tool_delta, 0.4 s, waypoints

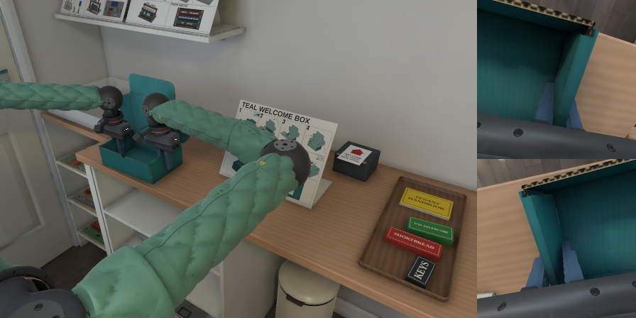R -242 627 1019, 4 100 -3, -86 5 51, 17. L -437 644 1136, -1 100 1, -86 -1 51, 9. Base. Camera 661, 0 51 86, 100 -1 0

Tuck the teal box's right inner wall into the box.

R500500523494501500489 L500501505499500500495 B500500500
